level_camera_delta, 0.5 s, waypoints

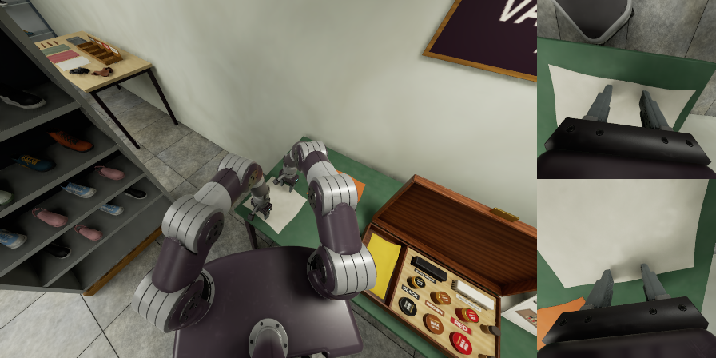R 104 848 539, 0 100 1, -76 -1 65, 50. L -33 850 380, 0 100 1, -76 0 65, 49. Base. Head -8 55. Camera 1672, 0 82 57, 100 0 0

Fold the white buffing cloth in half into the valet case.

R501509499500500500500 L500509500500500499500 B500500500
